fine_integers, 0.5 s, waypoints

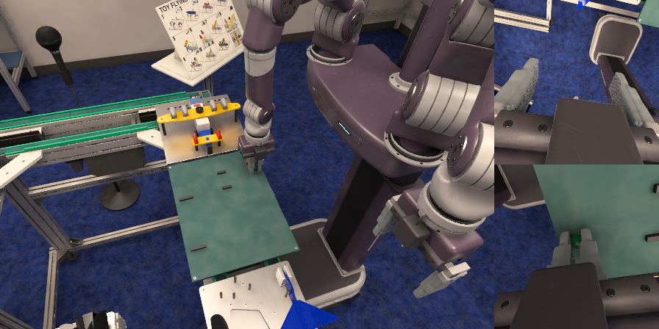R 316 -68 953, 0 0 -100, 100 -1 0, 13. L 252 400 1234, 0 0 -100, 0 -100 0, 94. Base. Camera 563 522 1685, -23 -62 -75, -95 32 3
31555,-6850,95278,22331,22096,-28,1328,25173,39955,123410,31400,-2,-30,9400,0,0,0

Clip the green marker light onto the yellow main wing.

31510,-7918,99530,22296,22185,-126,963,25165,39919,123425,31410,-2,-15,9400,-16,-12,0
